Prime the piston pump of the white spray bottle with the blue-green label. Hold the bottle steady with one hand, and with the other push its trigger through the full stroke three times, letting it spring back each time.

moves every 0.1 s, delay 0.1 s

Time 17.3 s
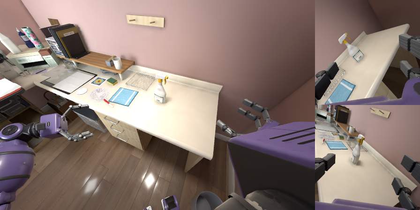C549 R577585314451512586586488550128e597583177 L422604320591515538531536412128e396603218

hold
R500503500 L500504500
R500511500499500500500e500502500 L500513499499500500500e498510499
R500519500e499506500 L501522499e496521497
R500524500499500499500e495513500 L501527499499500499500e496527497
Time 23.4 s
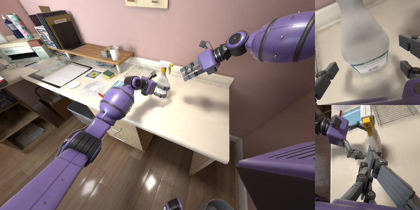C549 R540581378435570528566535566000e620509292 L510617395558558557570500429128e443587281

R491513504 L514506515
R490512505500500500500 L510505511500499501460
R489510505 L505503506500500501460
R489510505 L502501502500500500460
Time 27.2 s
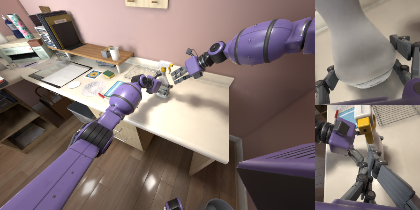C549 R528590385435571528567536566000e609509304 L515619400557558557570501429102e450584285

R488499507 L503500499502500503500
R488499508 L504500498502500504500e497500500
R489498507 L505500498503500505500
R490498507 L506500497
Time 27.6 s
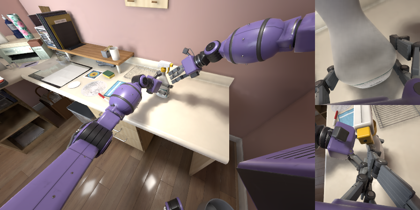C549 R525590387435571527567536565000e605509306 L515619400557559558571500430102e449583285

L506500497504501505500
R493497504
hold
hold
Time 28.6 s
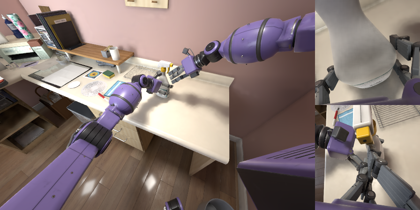C549 R526591386435571527567536565000e606509305 L514619400557559558571500430102e450583285

R507499496
hold
R496500503 L501500500501500501500
R491499506 L502500499501500502500
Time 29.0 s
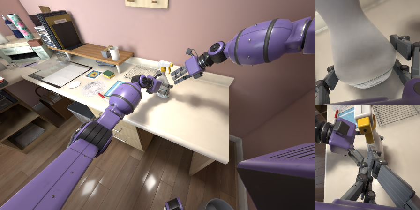C549 R529590384435571528567536566000e609509304 L515619400558558557570500429102e450583286

R489499507 L503500498502500503500
R488499507 L505500498503500504500
R488498507 L505500497503500505500
R490498507 L506500497
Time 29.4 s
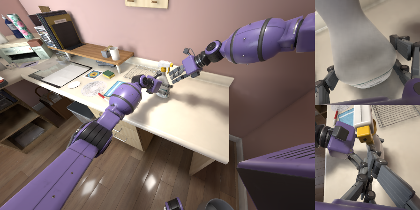C549 R525590386435571527567536566000e605508306 L515619400557558558571500430102e450583285

R492498505
hold
hold
hold
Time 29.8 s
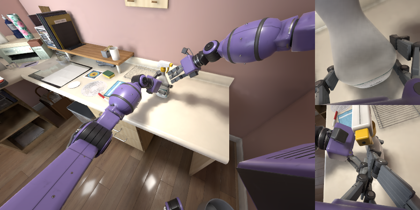C549 R524591387435571527567536565000e605509307 L514619400557559558571499430102e449583285

hold
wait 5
R500497500 L506500498504501505500
R506497496 L505500499503501503500
R511498493 L503500500502501501500
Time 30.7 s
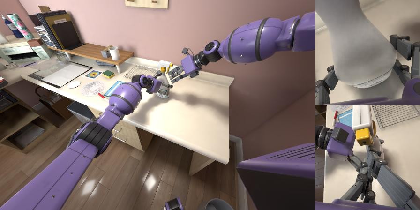C549 R526590386435571527567536565000e606508305 L514619400557559557571500430102e450583286

R513498492 L501500501501501500526
R512498492
R514498492
R518495490
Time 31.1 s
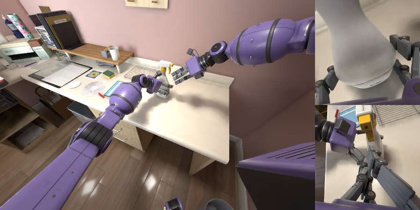C549 R532589383435571528567535566000e612508301 L515619400557559557571500429106e450583286

R522493488
R524491487
R524489487500500500540
R523487488500500500540
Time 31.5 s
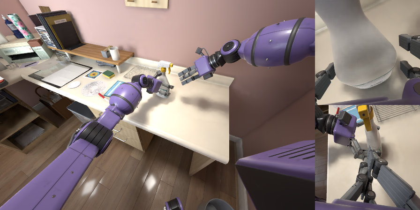C549 R542586377435571528567535565000e620509292 L515619400557558557571500429128e450583286

R522487488499500500540 L499500499
R522485489499500500540 L493496493
R521485490500499500540 L487492487
R519485491500499500540 L479486479
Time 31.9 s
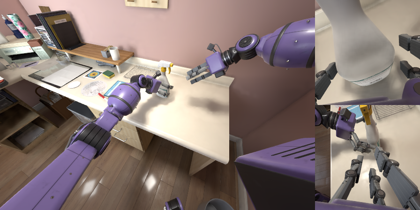C549 R551579372435571528567535566042e628511283 L512617397557559558571500429128e446585283

R516486492500500500540 L474482474e463513481
R512488494500500500540 L472479472
R509491496500500500540 L473479471
R505495499500500500530 L475479474
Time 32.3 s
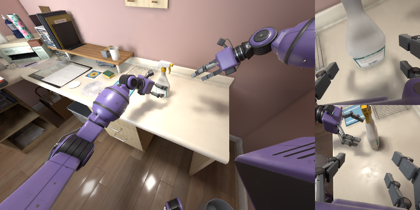C549 R557574370435571528567535566108e631513278 L502609387557558558571501430128e434590277

L478481478
R499501500 L484485483
L488489488
L494494494
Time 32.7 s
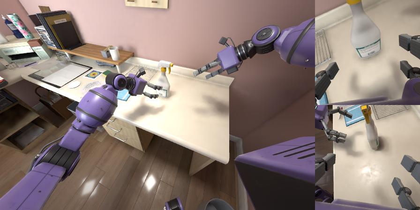C549 R558574369435571528567535566128e632513277 L493602378557558558571501430128e423592270

hold
L500500500
hold
hold
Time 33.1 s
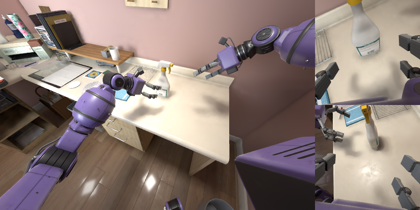C549 R558574369435571528567535566128e632513277 L492601377557558557571500429128e422592269

hold
hold
hold
hold
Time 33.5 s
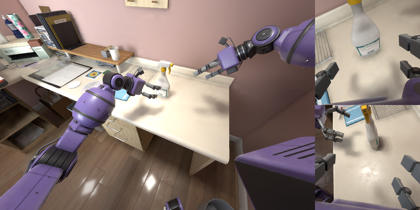C549 R558574369435571528567535566128e632513277 L492601377557558557571500429128e422592269

done
